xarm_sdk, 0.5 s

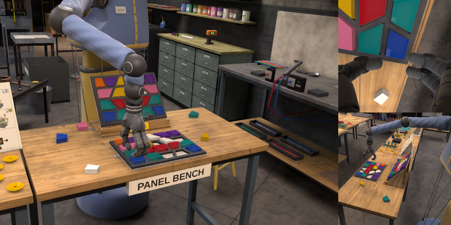R 912 -518 58, 2 -1 -100, 99 -10 2, 46, tips 0 -35 159, 15 34 160, -15 34 161. Base. Camera 1918 -1290 693, -68 65 -34, 68 74 6
arm.set_servo_cartesian([911.9, -517.5, 58.0, 178.8, 0.4, 84.1])
arm.set_gripper_position(258)
arm.move_thumb(0.0, -34.9, 158.7)
arm.move_index(15.2, 33.6, 160.4)
arm.move_middle(-15.2, 33.9, 160.7)
base.move(0.0, 0.0, 0.0)

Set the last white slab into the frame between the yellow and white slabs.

arm.set_servo_cartesian([875.6, -637.0, 60.6, 179.1, 0.7, 116.9])
arm.set_gripper_position(261)
arm.move_thumb(0.0, -35.2, 158.7)
arm.move_index(15.2, 34.4, 160.3)
arm.move_middle(-15.2, 34.4, 160.6)
base.move(0.0, 0.1, 0.1)
